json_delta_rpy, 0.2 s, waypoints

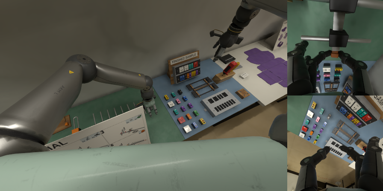R 631 -480 415, 0 0 -100, 86 -51 0, 27, tips 0 -23 145, 23 93 137, 0 21 146, -23 102 129. L 479 -72 109, 11 -10 -99, 93 35 7, 13, tips 0 15 144, 23 -76 145, 0 -15 146, -23 -77 146. Base. Camera 125 -8 848, 52 -3 -85, -7 -100 0

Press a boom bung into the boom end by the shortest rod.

{"right": {"position": {"x": 0.3, "y": 0.1, "z": -0.1}, "thumb": {"thumb_x": 0.0, "thumb_y": -0.1, "thumb_z": -0.1}, "index": {"index_x": 0.0, "index_y": 4.6, "index_z": -4.2}, "middle": {"middle_x": 0.0, "middle_y": -0.1, "middle_z": 0.0}, "ring": {"ring_x": 0.0, "ring_y": 0.1, "ring_z": -0.1}}, "left": {"position": {"x": -0.1, "y": 2.5, "z": 0.1}, "grip": 0.00, "thumb": {"thumb_x": 0.0, "thumb_y": -26.1, "thumb_z": -13.5}, "index": {"index_x": 0.0, "index_y": -0.5, "index_z": 0.5}, "middle": {"middle_x": 0.0, "middle_y": 41.0, "middle_z": -27.0}, "ring": {"ring_x": 0.0, "ring_y": 0.6, "ring_z": -0.2}}}
